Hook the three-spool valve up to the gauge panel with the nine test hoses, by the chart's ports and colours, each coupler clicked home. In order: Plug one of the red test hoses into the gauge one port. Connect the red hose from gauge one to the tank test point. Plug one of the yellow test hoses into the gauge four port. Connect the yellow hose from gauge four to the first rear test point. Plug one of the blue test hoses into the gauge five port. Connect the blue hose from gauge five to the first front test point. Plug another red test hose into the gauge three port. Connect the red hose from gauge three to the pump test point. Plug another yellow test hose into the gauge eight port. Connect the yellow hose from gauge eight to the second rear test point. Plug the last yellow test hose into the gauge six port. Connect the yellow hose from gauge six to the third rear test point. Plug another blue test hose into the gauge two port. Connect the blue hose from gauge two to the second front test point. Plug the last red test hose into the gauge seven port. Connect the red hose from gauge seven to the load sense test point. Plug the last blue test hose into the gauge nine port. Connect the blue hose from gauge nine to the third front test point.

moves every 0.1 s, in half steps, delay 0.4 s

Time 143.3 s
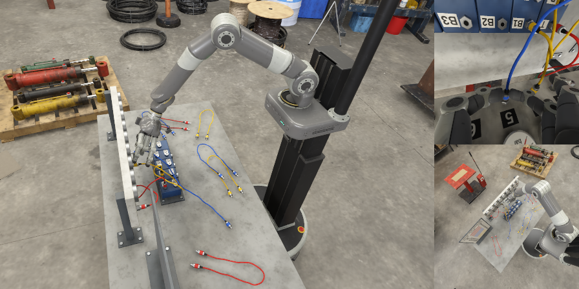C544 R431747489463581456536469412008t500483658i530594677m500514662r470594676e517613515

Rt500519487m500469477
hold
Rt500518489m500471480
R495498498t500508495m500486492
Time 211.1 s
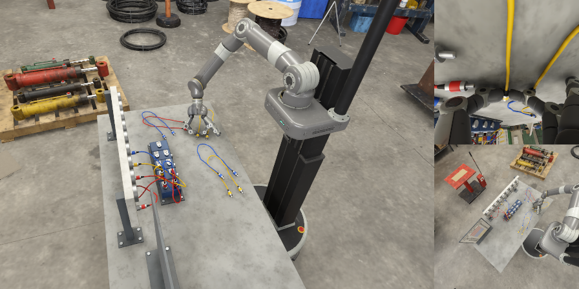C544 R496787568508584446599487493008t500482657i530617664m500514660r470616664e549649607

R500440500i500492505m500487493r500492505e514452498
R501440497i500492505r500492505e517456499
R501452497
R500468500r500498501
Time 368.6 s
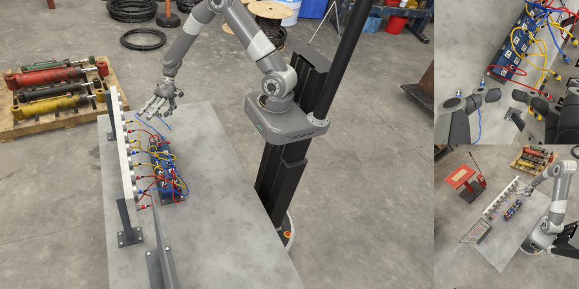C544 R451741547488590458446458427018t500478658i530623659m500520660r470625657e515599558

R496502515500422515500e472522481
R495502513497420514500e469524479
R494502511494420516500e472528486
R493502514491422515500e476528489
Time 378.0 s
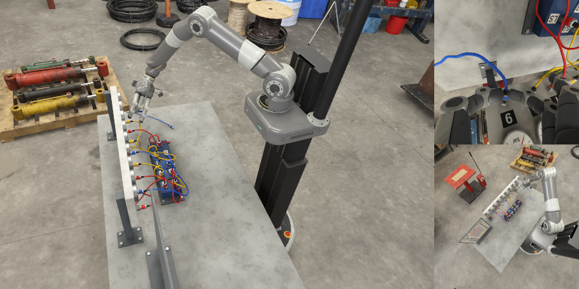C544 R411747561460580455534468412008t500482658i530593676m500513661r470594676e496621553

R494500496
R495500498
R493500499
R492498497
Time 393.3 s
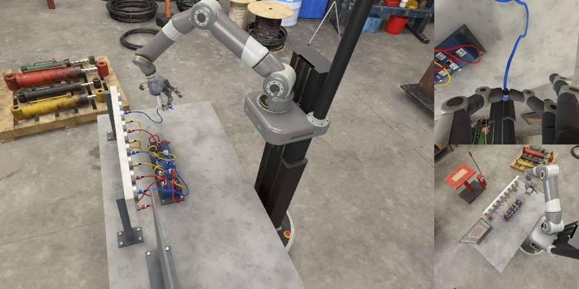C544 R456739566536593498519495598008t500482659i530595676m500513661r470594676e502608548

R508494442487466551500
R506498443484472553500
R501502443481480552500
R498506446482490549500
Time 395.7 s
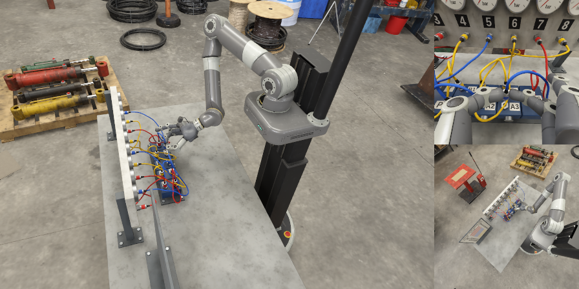C544 R458757513418550473469501595007t500483659i530591678m500514662r470591678e511638584

R502500499506498498500
R504502498510494498500
R504502498508494499500
R502502499504498498500
hold
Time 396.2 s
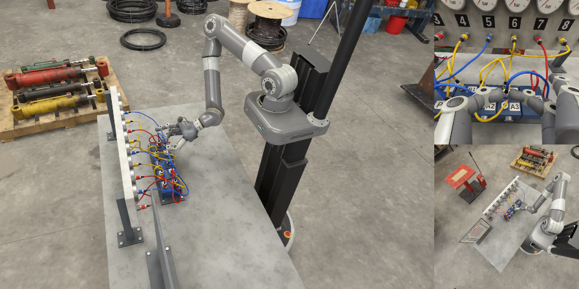C544 R458757513418550473469501595007t500483659i530594677m500514662r470593677e511638584

hold
hold
R502506495504500494500
R504512489508498488500
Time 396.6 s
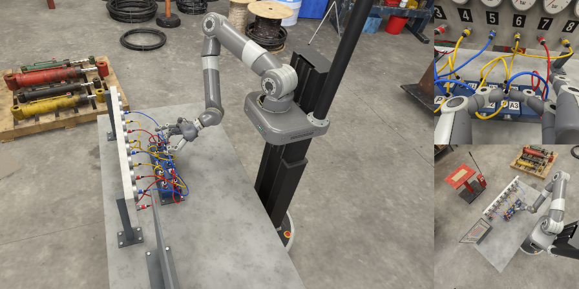C544 R459757512420553473466497594007t500483659i530594677m500514662r470593677e510635581

R502516490t500511493i500501499m500482489r500501500
R500518496503500497500
R501514502t500510494
R501508502
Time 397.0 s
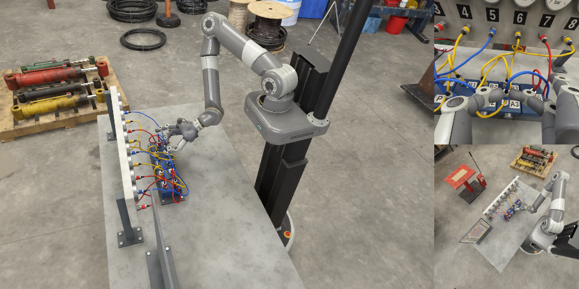C544 R459758512421556474466496594007t500483659i530594677m500514662r470593677e509635580

R501504502
R500502504
R499500507
R500500509
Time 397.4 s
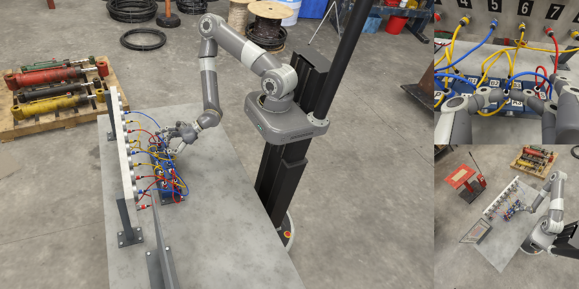C544 R460762511423559474465495594007t500483659i530595676m500514662r470595677e506635578

R501500508
R502500510
R503502512t500512493m500480488
R501502508t500514491m500477485
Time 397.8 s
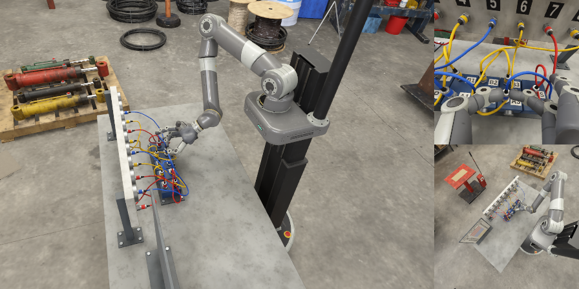C544 R459762512423559474465495594007t500483659i530595676m500514662r470594677e507636578

R500502500t500516490m500474482
R499500492t500513492i500497501m500479486r500498501
R499498487t500510494m500483490
R500500489i500499501r500499500
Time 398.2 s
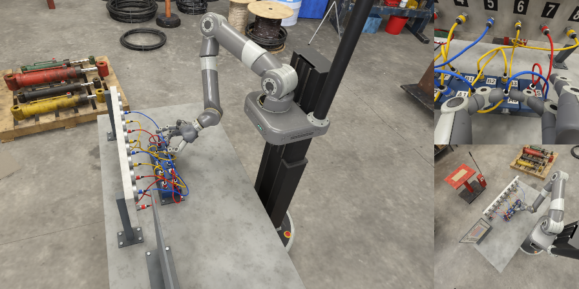C544 R460762514423559474465495594007t500483659i530595676m500514662r470594677e508635579

Ri500501500
R499502498
R500504500
R500508500
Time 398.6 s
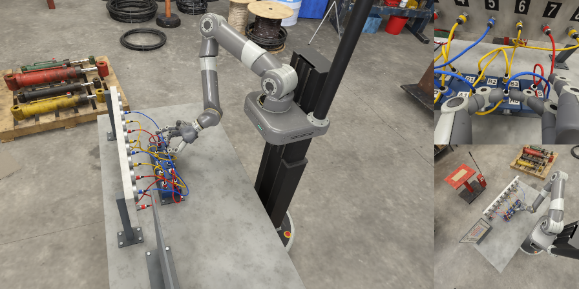C544 R460762513423559474465495594007t500483659i530593677m500514662r470593677e507635579

R500510500t500512493m500480488r500501499
R497508499
Rr500501500
Rt500514491m500477485
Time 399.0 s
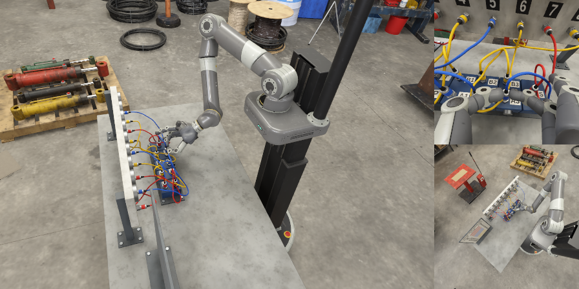C544 R460762512423559474465495594007t500483659i530594677m500514662r470593677e507636578

Rt500516490m500474482
Rt500518489m500472480
Rt500519487i500501500m500469477
Rt500520486m500468476
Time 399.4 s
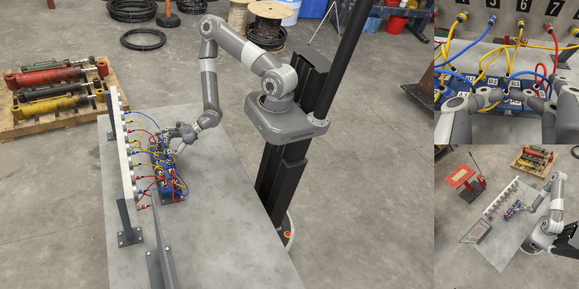C544 R459763512423558474465495594007t500483659i530594677m500514662r470594676e507637579

hold
hold
R501504502
hold
hold
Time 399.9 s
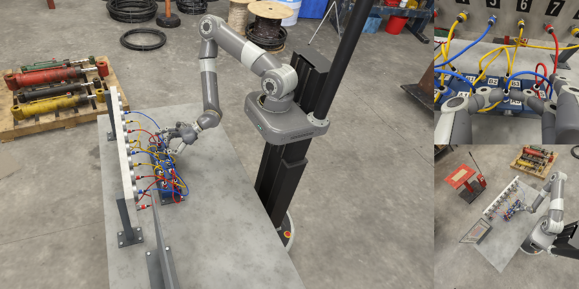C544 R459763512423558474465495594007t500483659i530595677m500514662r470594677e507637579

hold
hold
hold
R500500500
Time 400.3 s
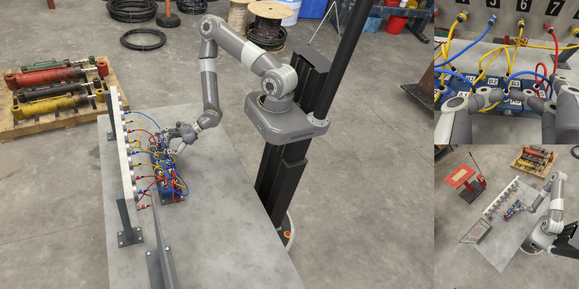C544 R459763512423559474465495594007t500483659i530595677m500514662r470594677e507637579

R499498498
R499494498
R500488500t500517489i500498500m500472481r500499500
R500484500t500514491i500496501m500477485r500495502
R500484500t500511493i500496501m500482489
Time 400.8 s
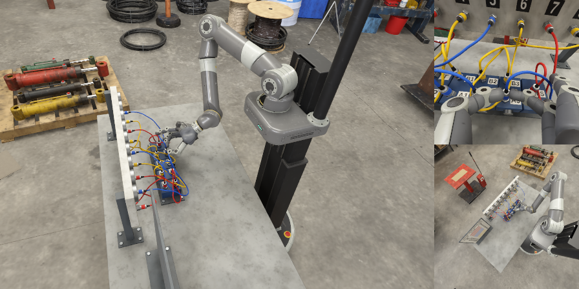C544 R460763512423559474465495594007t500483659i530595677m500514662r470594677e507637579

R500488500t500510494i500498501m500483490r500498501
R500494500i500501500r500501499
R500496500
Ri500502499r500503499
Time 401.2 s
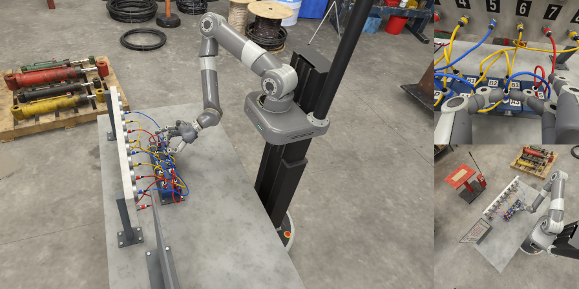C544 R459761512423559474465495594007t500483659i530592677m500514662r470592677e507634578

hold
hold
R502504504491502510500
R505506507483504521500
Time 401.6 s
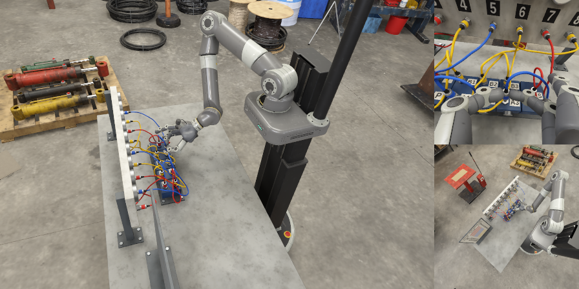C544 R459759512423559474465495594007t500483659i530592677m500514662r470591677e508632578

R505510507487504515500t500512493i500501500m500481489r500501499
R503514503t500514491m500478486
R501516497t500511494m500483490r500499500e495520498
R499512498r500499500
R501508502r500500501
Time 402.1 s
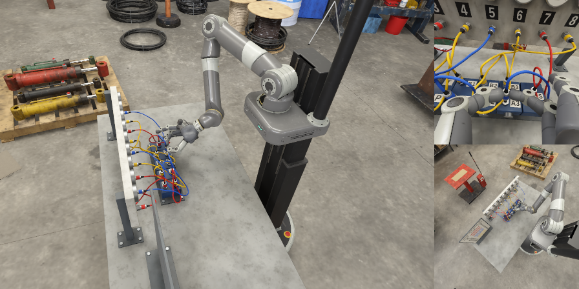C544 R460760513419551472467498594007t500483659i530593677m500514662r470594677e511640584

R501508502r500501500
R499508498
R500508500500500500500t500512493m500481489
R500510500t500513491m500478486
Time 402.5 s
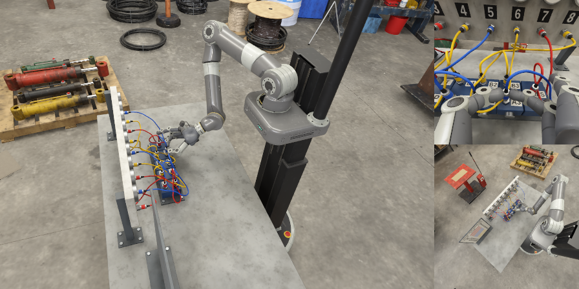C544 R460763513418549472468500595007t500483659i530594677m500514662r470593677e511645585

Rt500515490m500475484
Rt500517489m500473481
R503508501t500519488m500470479
Rt500520486m500468476
